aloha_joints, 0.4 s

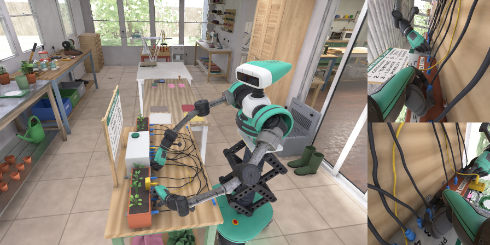R joints 81 -2 -87 47 62 -46 -59, 673 87 36, 68 -26 -68, -5 91 -40, 2, tips 20 34 107, 19 58 108, 7 45 63, -10 43 56, -22 42 51. L joints 52 35 -19 42 105 -67 -131, 674 339 39, 70 -20 -69, -1 96 -29, 2, tips 19 -35 106, 19 -58 108, 6 -45 63, -10 -43 55, -22 -41 51. Torso joints 237. Base. Camera 640 1030 864, -14 -86 -49, -99 14 3
[0.912, 0.610, -0.324, 0.731, 1.840, -1.173, -2.288, 0.02, 0.019, -0.035, 0.106, 0.019, -0.058, 0.108, 0.006, -0.045, 0.063, -0.010, -0.043, 0.055, -0.022, -0.041, 0.051, 1.417, -0.039, -1.511, 0.816, 1.074, -0.799, -1.036, 0.02, 0.020, 0.034, 0.107, 0.019, 0.058, 0.108, 0.007, 0.045, 0.063, -0.010, 0.043, 0.056, -0.022, 0.042, 0.051, 0.237, 0.000, 0.000, 0.000]

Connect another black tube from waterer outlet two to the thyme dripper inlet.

[0.882, 0.627, -0.316, 0.787, 1.841, -1.160, -2.259, 0.12, 0.017, -0.027, 0.106, 0.018, -0.066, 0.107, 0.006, -0.044, 0.072, -0.010, -0.040, 0.066, -0.022, -0.040, 0.057, 1.421, -0.021, -1.514, 0.860, 1.051, -0.813, -0.996, 0.05, 0.020, 0.031, 0.107, 0.019, 0.060, 0.108, 0.007, 0.044, 0.063, -0.010, 0.043, 0.056, -0.021, 0.041, 0.052, 0.237, 0.001, 0.000, 0.000]
